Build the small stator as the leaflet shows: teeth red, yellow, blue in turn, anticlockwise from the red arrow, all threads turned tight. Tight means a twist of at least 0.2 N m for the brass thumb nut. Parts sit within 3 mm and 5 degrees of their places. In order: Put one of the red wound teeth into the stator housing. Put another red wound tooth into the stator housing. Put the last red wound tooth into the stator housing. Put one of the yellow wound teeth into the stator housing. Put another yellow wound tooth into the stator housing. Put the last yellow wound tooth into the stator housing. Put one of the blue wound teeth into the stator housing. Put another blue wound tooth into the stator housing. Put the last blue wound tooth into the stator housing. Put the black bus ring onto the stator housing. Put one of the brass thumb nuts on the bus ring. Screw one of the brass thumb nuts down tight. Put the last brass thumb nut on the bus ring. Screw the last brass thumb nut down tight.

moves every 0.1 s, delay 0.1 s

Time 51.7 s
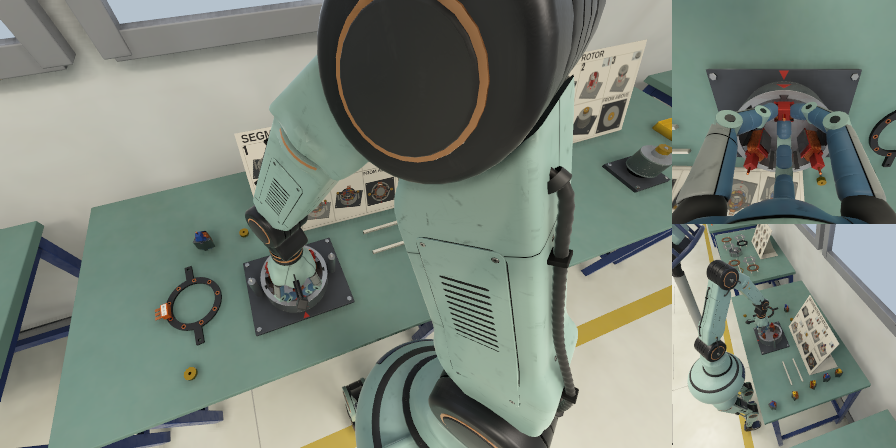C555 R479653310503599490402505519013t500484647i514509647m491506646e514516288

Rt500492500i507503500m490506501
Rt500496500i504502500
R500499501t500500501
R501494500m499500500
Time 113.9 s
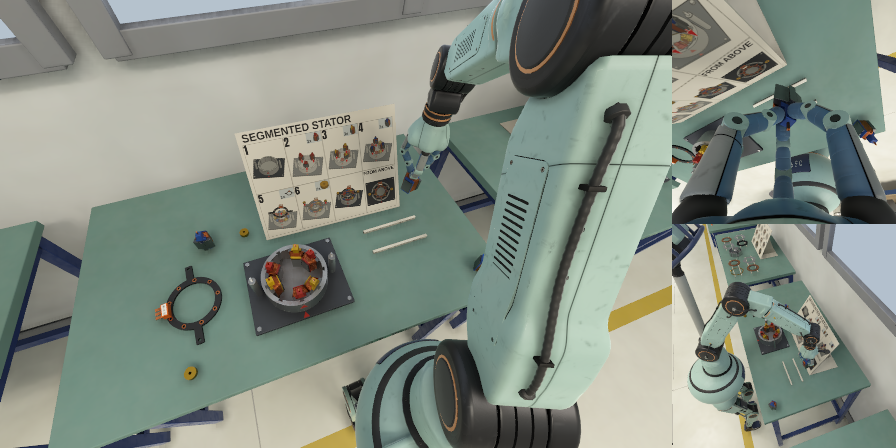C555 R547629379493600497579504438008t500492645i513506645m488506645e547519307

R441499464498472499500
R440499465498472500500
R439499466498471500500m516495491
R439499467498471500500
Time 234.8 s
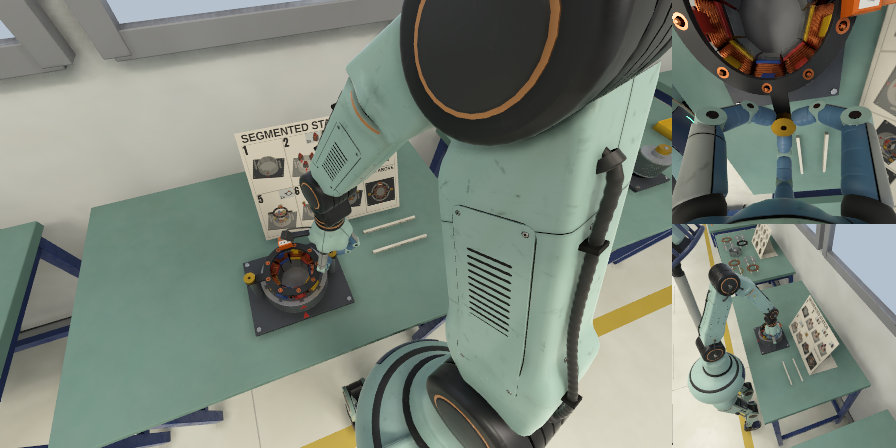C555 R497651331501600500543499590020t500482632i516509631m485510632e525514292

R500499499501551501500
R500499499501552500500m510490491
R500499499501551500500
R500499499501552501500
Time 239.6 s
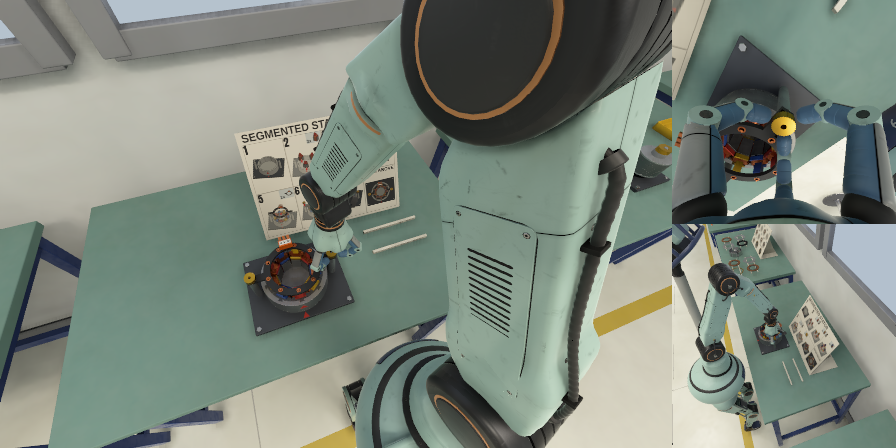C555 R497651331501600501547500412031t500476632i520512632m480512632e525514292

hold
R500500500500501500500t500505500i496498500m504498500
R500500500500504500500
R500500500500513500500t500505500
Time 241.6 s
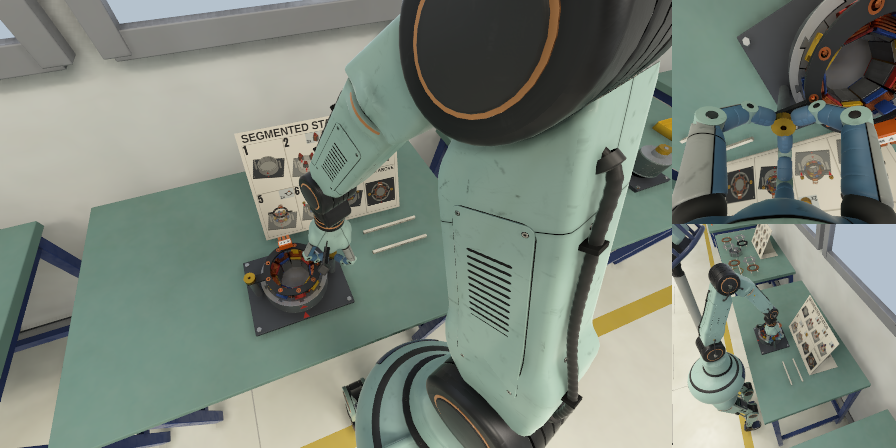C555 R497651331501600501426500567020t500481631i516508631m485510631e525514292

R501499499501552501500
R500499499500551501500
R500499499500552500500
R500499499501552500500i488495493m511491492
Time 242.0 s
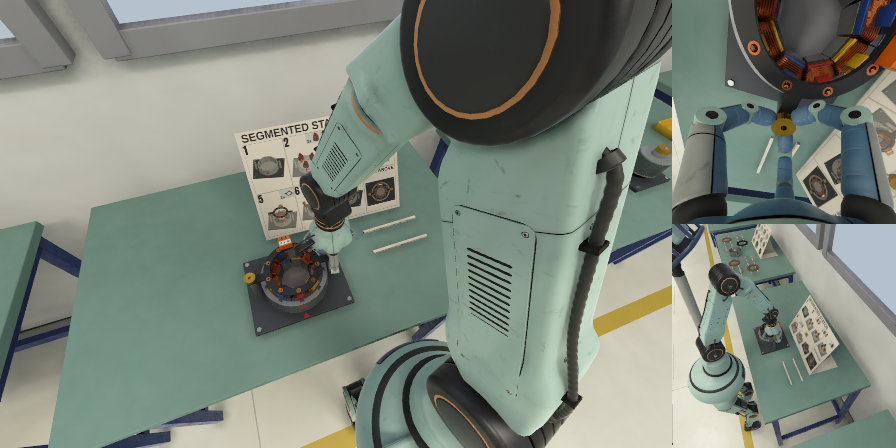C555 R497651331501600500496500600020t500482631i516508631m485510631e525514292

R500499499501552501500
R500499499501552501500
R500499499500552501500
R500499499500552501500
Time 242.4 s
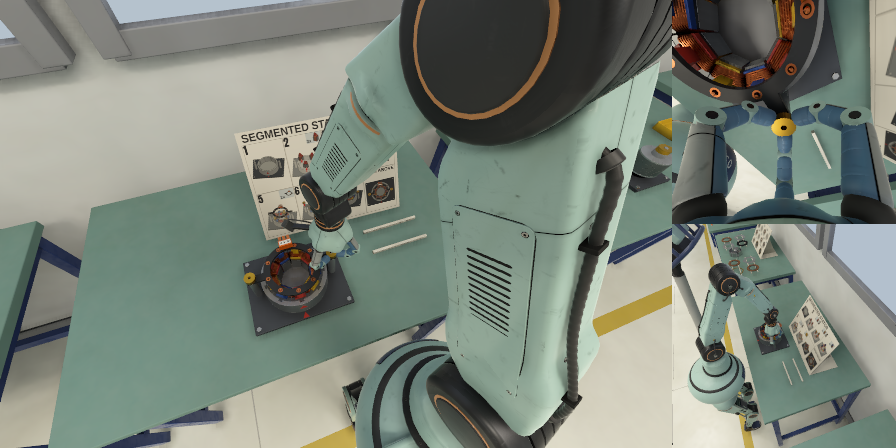C555 R497651331501600501568499573020t500482631i516509632m485510632e525514292

R500499499501551500500
R500499499501552500500
R500499499501552501500
R500499499501552501500
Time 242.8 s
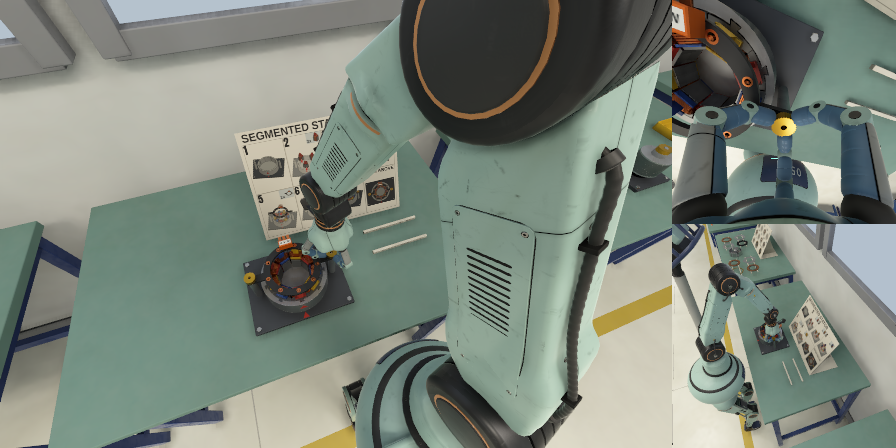C555 R497651331501600501600499504020t500482631i516509632m485510632e525514292

R500499499500550500500
R500499500500541500500
R500499500501530500500
R500499500501516500500
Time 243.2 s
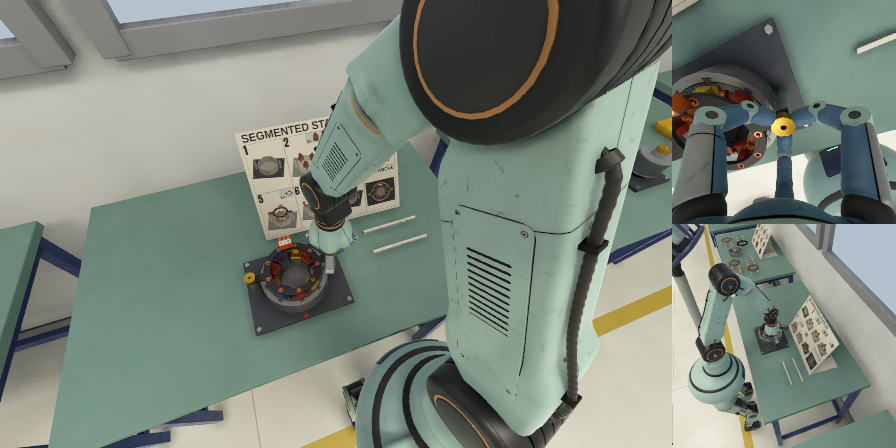C555 R498651331501600500580499440020t500481631i516508632m485510632e525514293

hold
hold
R500499500500500500500
hold
R500498500
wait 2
R500499500500499500500t500506497i491496494m509494494
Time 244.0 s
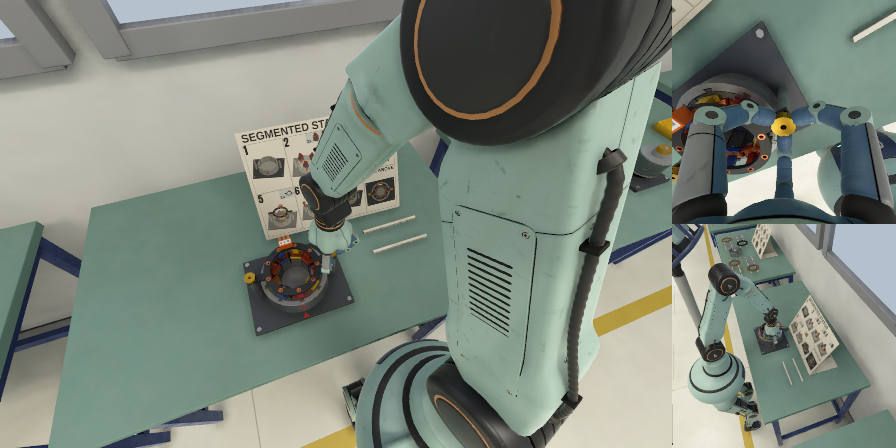C555 R498651331501600501575500434020t500481632i516508632m485509632e525514292

R500499500500496500500t500502499i497498498m503498498
R500499500500487500500t500499500i501500500m499500500
R500499500500477500500t500497500i503501500m498502500
R500499500499464500500t500496500i503502500m497502500
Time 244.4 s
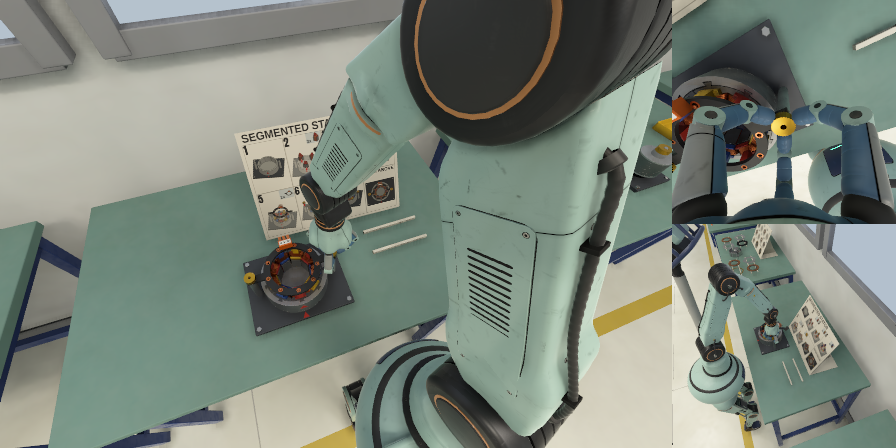C555 R497651331501600501586500449024t500479632i517509632m483510632e525514292

R500500500499453499500
R500501500500449499500i502501500
R500500499500449499500i502501500m498501500
R500500499499448499500
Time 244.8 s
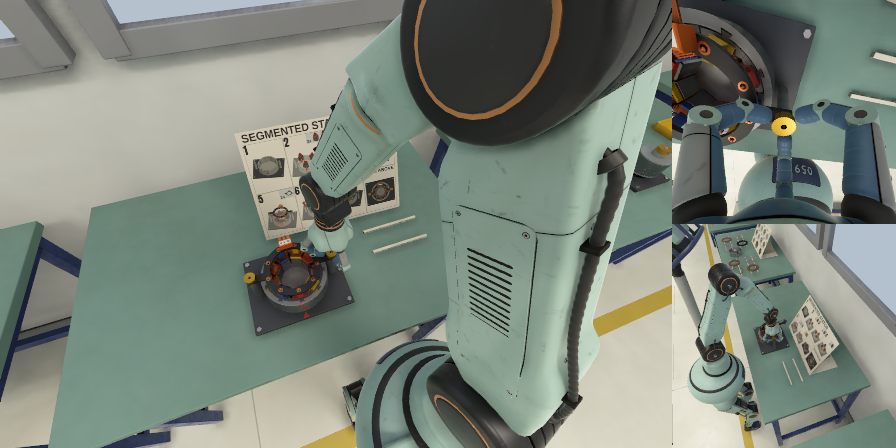C555 R497651331501600501599499511029t500477632i520511632m481512632e525514292

R500500500499448500500i501501500
R500500501499449500500
R500500500499448499500
R500500500500447499500
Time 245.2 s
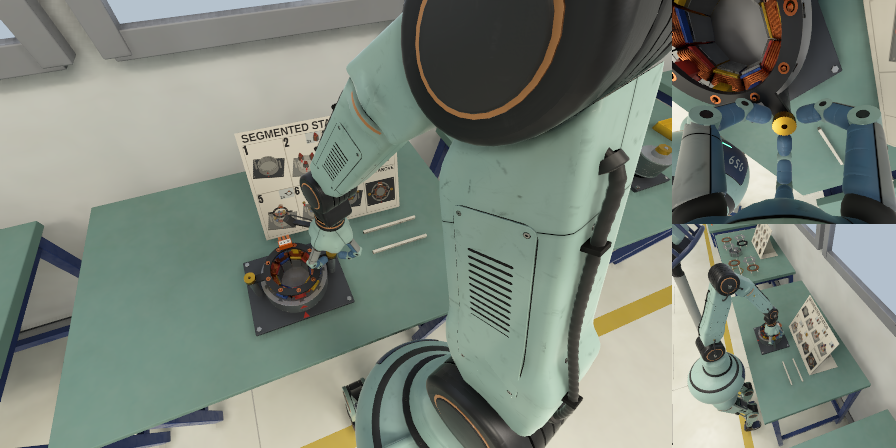C555 R497651331501600501563499578031t500476632i521512632m480512632e525514292

R500500500500448500500
R500500500499448500500
R500500500499448499500
R500500500500448499500
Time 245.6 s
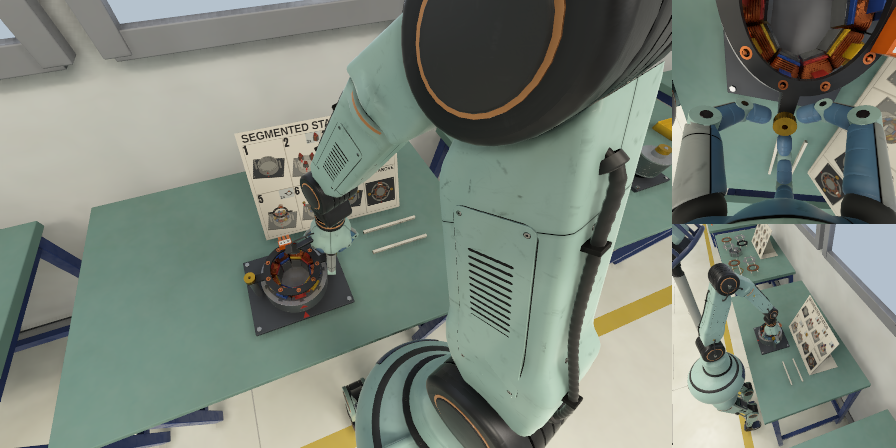C555 R497651331501600501488500599032t500476632i521512632m480512632e525514292

R500500500500449499500
R500500500499449499500
R500500500499448499500
R500500500500448499500
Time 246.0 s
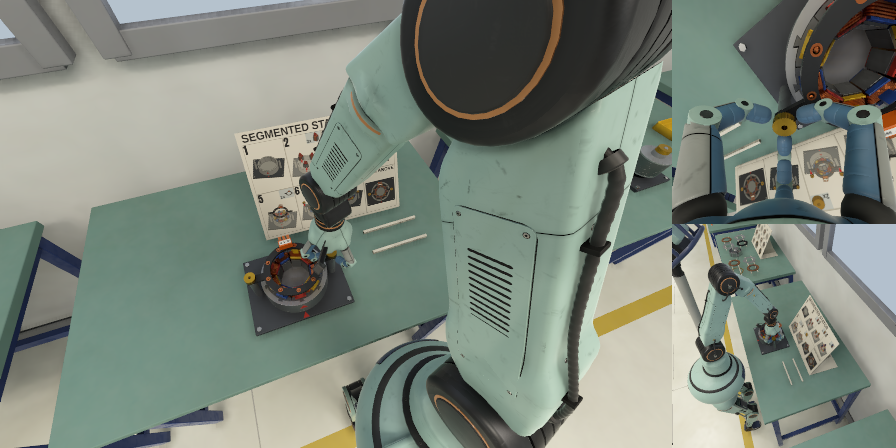C555 R497651331501600501421501561032t500476632i521512632m480512632e525514292

R500500500500448500500
R500500500499449500500
R500500500499448499500
R500500500500449499500
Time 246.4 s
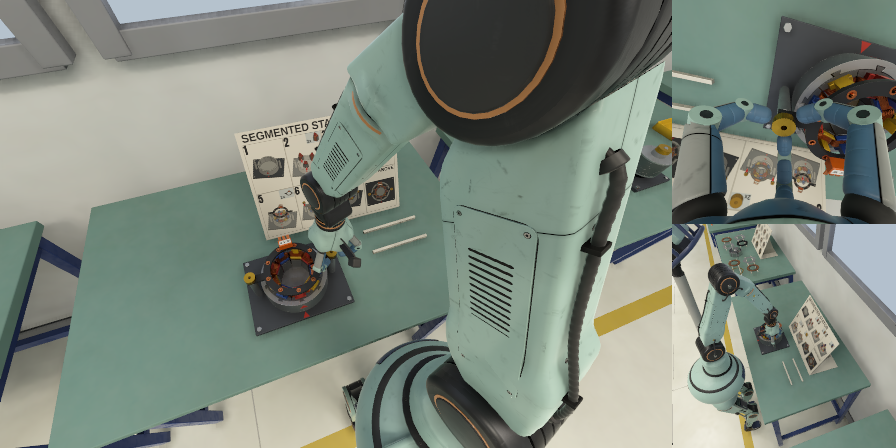C555 R497651331501600500401501488032t500476632i521512632m480512632e525514292

R500500500500448499500
R500500500500448499500
R500500500499448499500
R500500500499448499500
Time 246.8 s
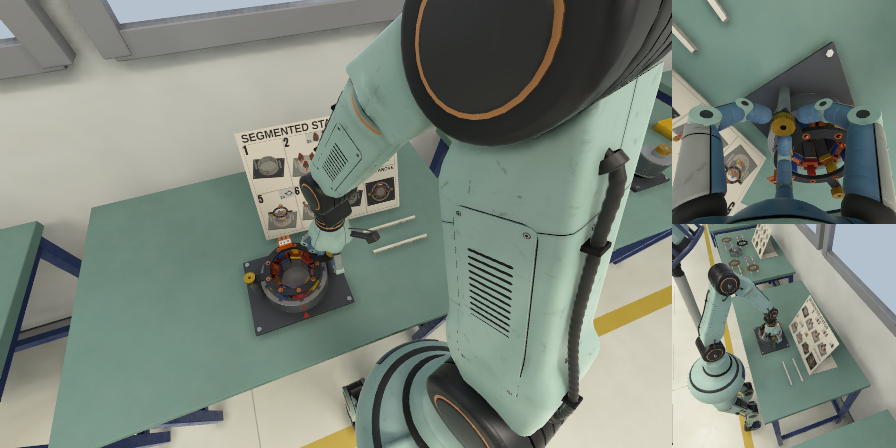C555 R497651331501600501439501420032t500476632i521512632m480512632e525514292

R500500500500449500500
R500500500500448500500
R500500500500450499500
R500500500500459499500
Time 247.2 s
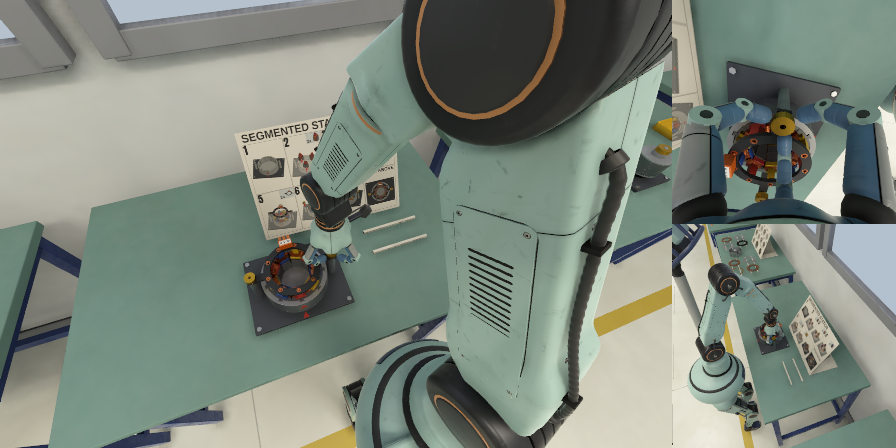C555 R497651331501600501513501401032t500476632i521512632m480512632e525514292

R500500500499470500500
R500500500500484500500
hold
R500500500500500500500
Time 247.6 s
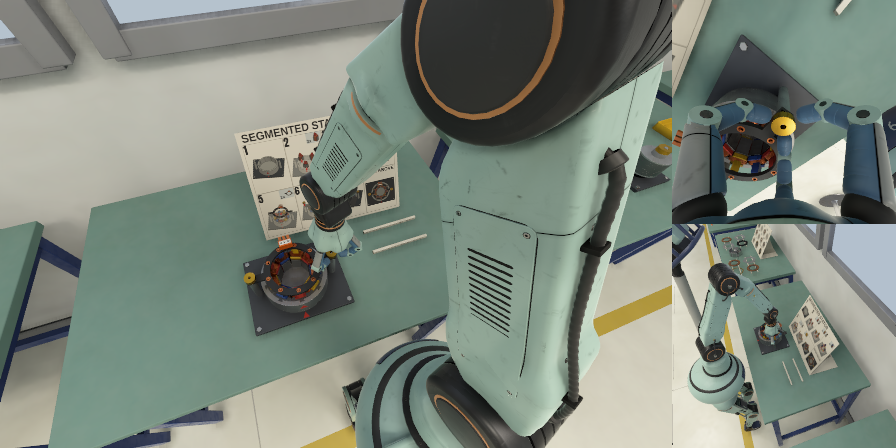C555 R497651331501600501549500413032t500476632i521512632m480512632e525514292

hold
hold
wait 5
R500501500500501500500t500505500i496498500m504497500
R500501500500504500500
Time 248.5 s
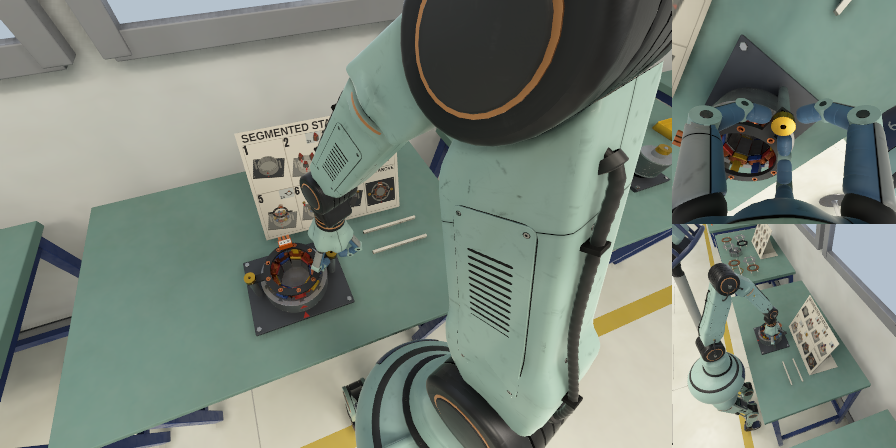C555 R497651331501600501548500412032t500476632i521512632m480512632e525514292

R500500500500513500500i496498500
R500500500500523500500t500498500i496498500m504497500
R500500500500536500500i496498500m499500500
R500500500501546501500t500502499i497499498m503498498
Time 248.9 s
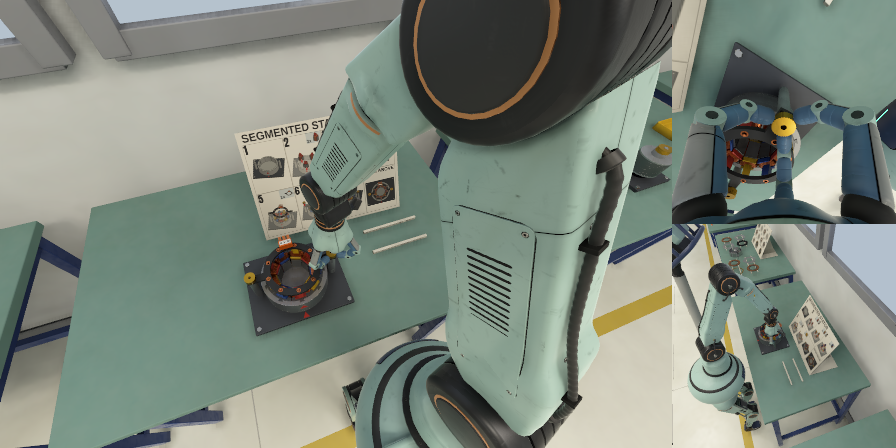C555 R497651331501600500523500403024t500479633i517510633m484510633e525514293

R500500500501550501500t500507497i493496495m508495495
R500500500500552501500t500510495i488494491m513492491
R500500500500552500500t500509495i488493491m513492491
R500499500500552500500
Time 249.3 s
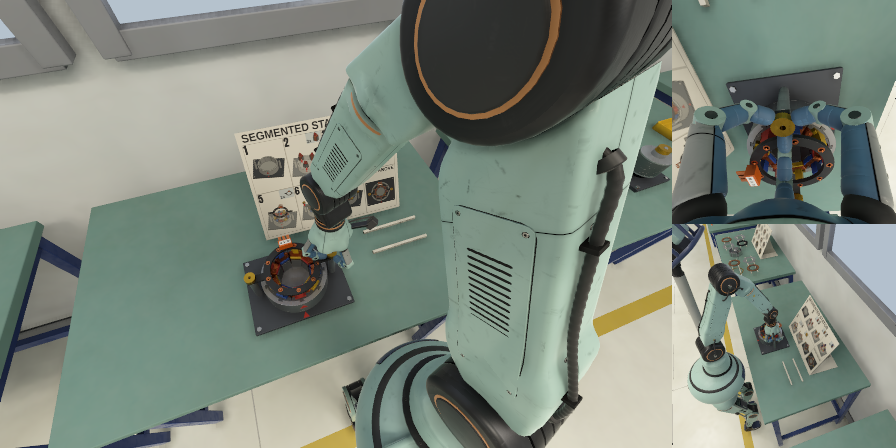C555 R497651331501600501458501409021t500481632i515508632m485510632e525514293

R500499500501553501500i489494492
R500499500501552501500
R500499500500551501500
R501499500500551501500
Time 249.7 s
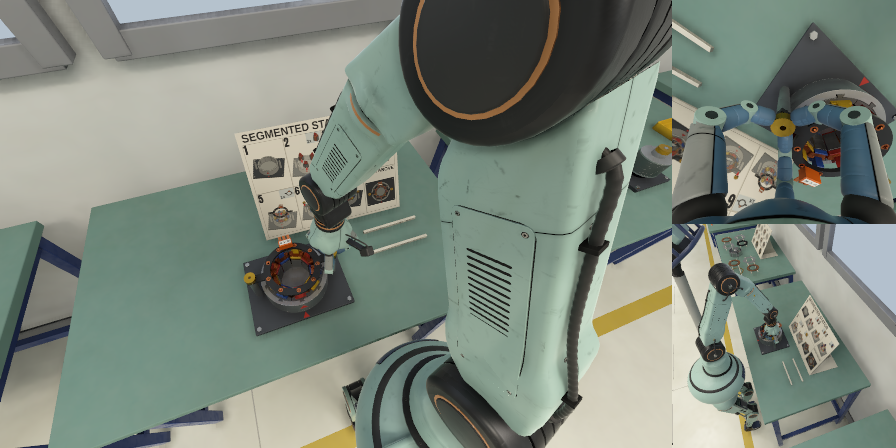C555 R497651331501600501406501466020t500481632i515508631m485510632e525514292

R501499500500552501500
R501499500500552501500
R501499500501553500500
R501499499501552500500
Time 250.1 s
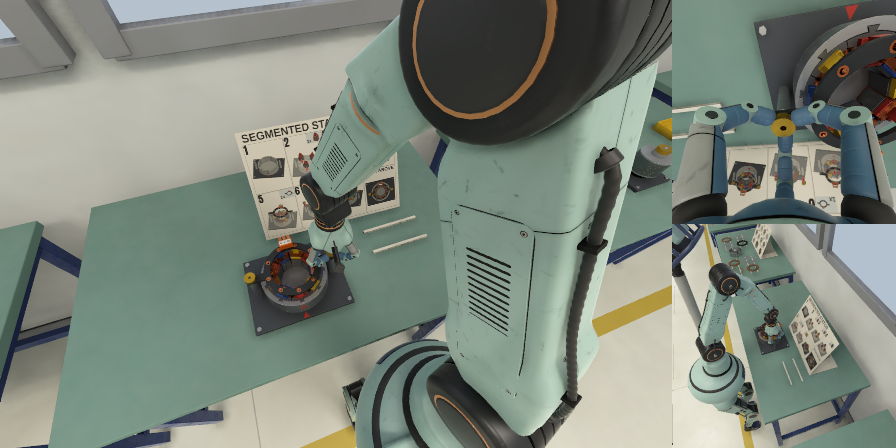C555 R497651331501600500409500542020t500481632i515508631m485510632e525514293

R501499499500552501500
R501499499500552501500i488495492m511491491
R501499499501552501500
R501499499501551501500
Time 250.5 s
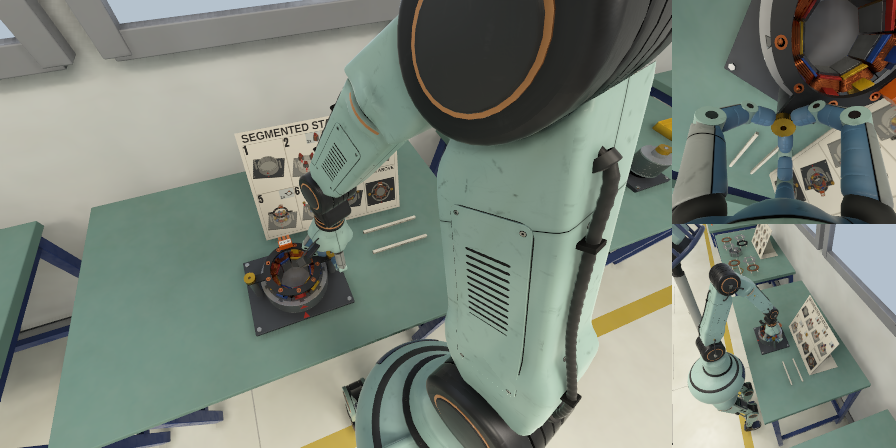C555 R497651331501600500466500594020t500481631i515508631m485510632e525515293

R501499499501552501500
R501499499500552501500
R500499499500552501500
R500499499501552500500
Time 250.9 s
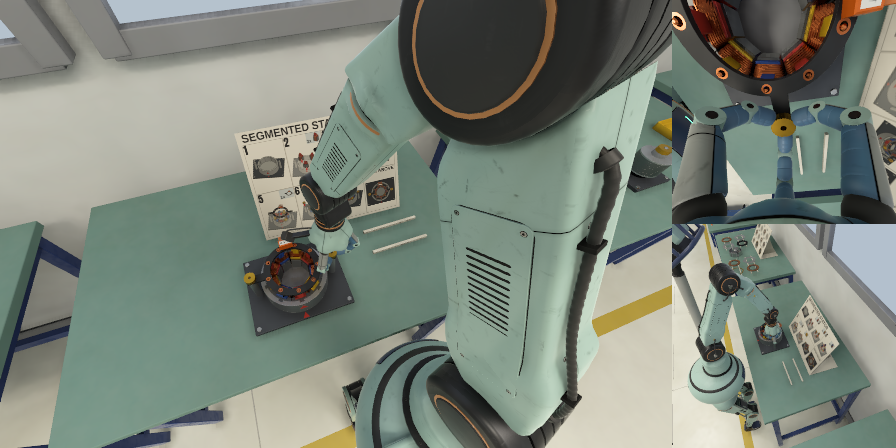C555 R497651331501600500543499590020t500481631i515509632m485510632e525514293

R500499499501552500500
R500499499501552501500
R500499499501553501500
R500498499501552501500
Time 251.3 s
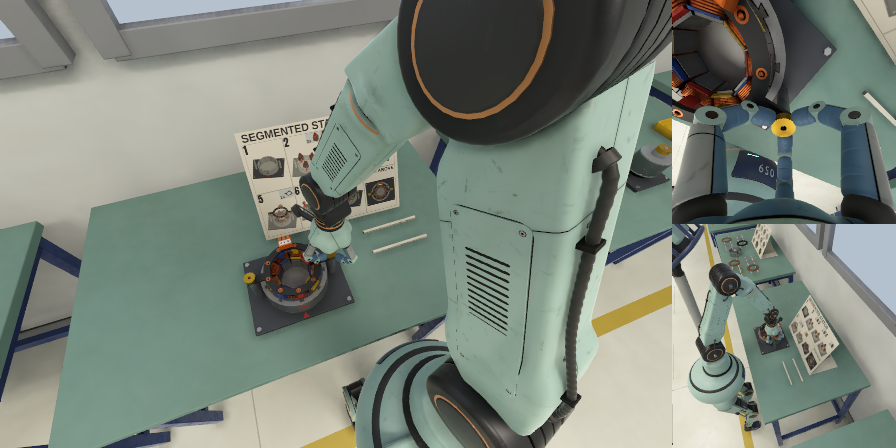C555 R497651331501600501594499534020t500481631i515509632m485510632e525515293

R500498499500552500500
R500499499500550500500
R500499499501541500500
R500498499501529500500
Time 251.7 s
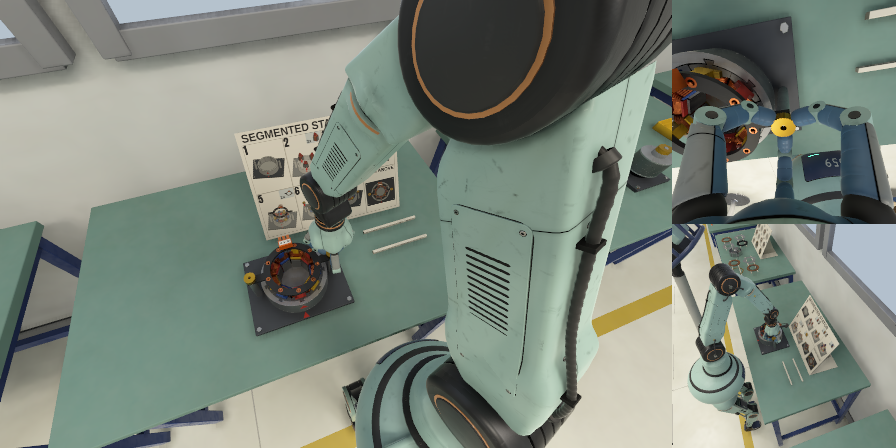C555 R498651331501600500591499457020t500481631i515509632m485510632e525515293

R499499499500516500500t500508495i488495493
hold
R500498500500501500500
hold
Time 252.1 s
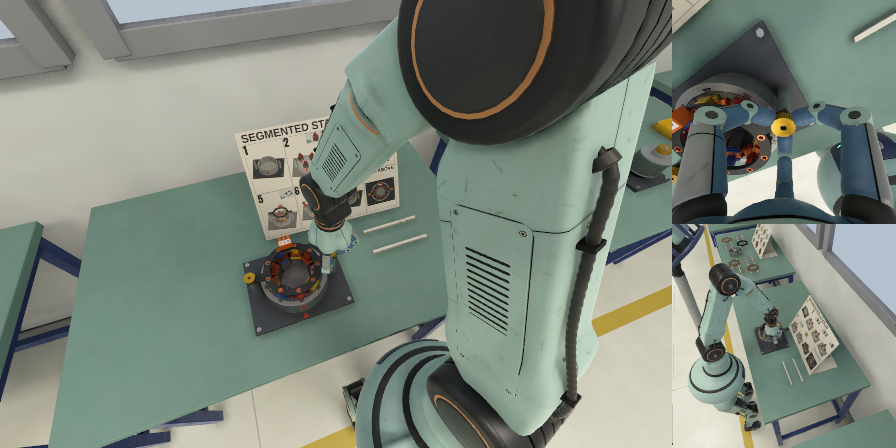C555 R497651331501600500575499434020t500481631i515509632m485510632e524515293

Rt500506497i491496495m509493494
R500499499500498500500t500502499i497499498m503498498
R499499499500496500500t500499500i501500500m499500500
R499499500500487500500t500497500i503502500m497502500
